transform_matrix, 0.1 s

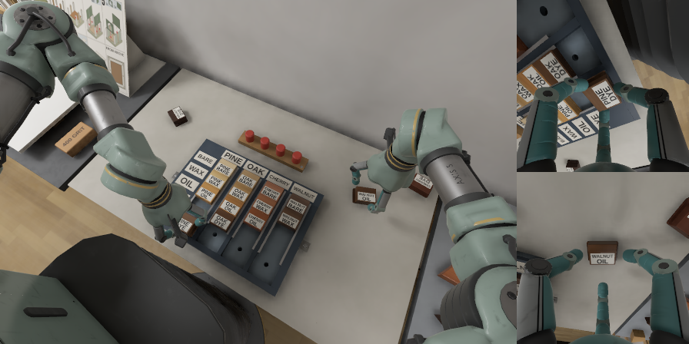R 622 -216 57, 0 0 -100, -8 -100 0, 67, tips 0 -42 147, 36 21 146, -36 21 146. L 295 109 59, 1 -7 -100, -99 -11 0, 47, tips 0 26 145, 30 -16 146, -31 -15 146. Base. Camera 253 -149 655, 37 28 -88, 58 -81 -2
right matrix: 0.997 -0.079 -0.002 0.622 -0.079 -0.997 -0.004 -0.216 -0.001 0.004 -1.000 0.057; gripper: 0.067; thumb: 0.000 -0.042 0.147; index: 0.036 0.021 0.146; middle: -0.036 0.021 0.146
left matrix: 0.106 -0.994 0.005 0.295 -0.992 -0.106 -0.069 0.109 0.069 0.002 -0.998 0.059; gripper: 0.047; thumb: 0.000 0.026 0.145; index: 0.030 -0.016 0.146; middle: -0.031 -0.015 0.146
base: 0.000 0.000 0.000

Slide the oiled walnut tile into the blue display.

right matrix: 0.997 -0.080 -0.001 0.622 -0.080 -0.997 -0.004 -0.216 -0.001 0.005 -1.000 0.057; index: 0.036 0.021 0.147
left matrix: 0.107 -0.994 0.005 0.297 -0.992 -0.107 -0.069 0.110 0.069 0.002 -0.998 0.058; gripper: 0.032; thumb: 0.000 0.021 0.144; index: 0.014 -0.010 0.141; middle: -0.014 -0.010 0.141
